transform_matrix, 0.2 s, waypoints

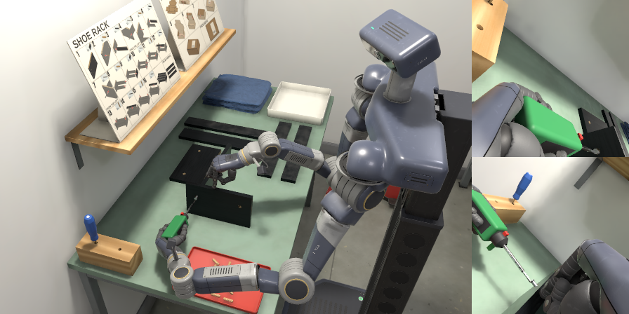R 524 28 144, 35 17 -92, 84 38 38, 0, tips 21 44 80, 17 48 124, 6 44 75, -10 40 66, -22 39 60. L 585 208 100, 1 -99 -10, -97 -4 25, 35, tips 14 -23 124, 20 -73 125, 4 -74 125, -13 -67 122, -28 -69 109. Base. Camera 130 1003 1093, 24 -75 -62, -95 -31 0
right matrix: -0.418 0.840 0.345 0.524 0.908 0.383 0.168 0.028 0.009 0.384 -0.923 0.144; gripper: 0.000; thumb: 0.021 0.044 0.080; index: 0.017 0.048 0.124; middle: 0.006 0.044 0.075; ring: -0.010 0.040 0.066; little: -0.022 0.039 0.060
left matrix: 0.257 -0.966 0.011 0.585 -0.096 -0.037 -0.995 0.208 0.962 0.254 -0.103 0.100; gripper: 0.035; thumb: 0.014 -0.023 0.124; index: 0.020 -0.073 0.125; middle: 0.004 -0.074 0.125; ring: -0.013 -0.067 0.122; little: -0.028 -0.069 0.109
base: 0.000 0.000 0.000

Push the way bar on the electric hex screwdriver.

right matrix: -0.424 0.851 0.311 0.526 0.906 0.396 0.152 0.028 0.006 0.346 -0.938 0.122; thumb: 0.021 0.045 0.081; index: 0.015 0.056 0.126; middle: 0.006 0.044 0.074; little: -0.023 0.038 0.059
left matrix: 0.263 -0.965 0.008 0.586 -0.087 -0.032 -0.996 0.209 0.961 0.261 -0.093 0.099; gripper: 0.020; thumb: 0.021 -0.070 0.101; index: 0.020 -0.042 0.114; middle: 0.005 -0.054 0.119
base: 0.000 0.000 0.001
